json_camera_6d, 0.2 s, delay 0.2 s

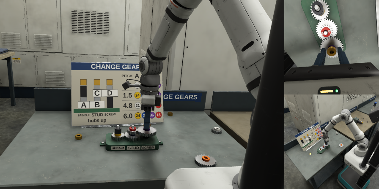R 18 111 908, -6 96 27, 6 -27 96, 34. Base. Camera 1306, 6 -96 -28
{"arm": {"position": [0.018, 0.111, 0.908], "rotation": [-0.997, -0.070, 0.042, 0.059, -0.267, 0.962], "gripper": 0.034}, "base": [0.000, 0.000, 0.000]}

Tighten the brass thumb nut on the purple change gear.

{"arm": {"position": [0.019, 0.111, 0.907], "rotation": [-0.922, 0.057, -0.383, -0.384, -0.268, 0.884], "gripper": 0.017}, "base": [0.000, 0.000, 0.000]}
